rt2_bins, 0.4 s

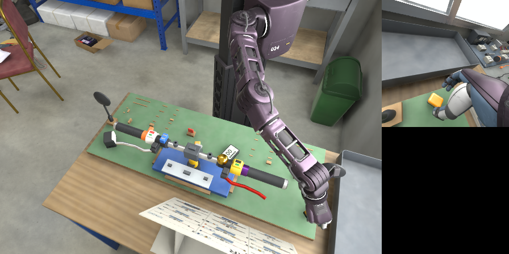R 659 -240 922, -21 25 -94, 96 -13 -25, 44, tips 13 11 105, 20 67 105, 5 67 105, -8 34 55, -18 33 50. Base. Camera 724 -670 1725, -55 23 -80, 45 89 -5

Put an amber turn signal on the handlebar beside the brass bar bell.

0 127 129 121 128 128 128 153 129 136 127 128 123 128 128 124 127 128 128 128 128 128 128 128 128 128
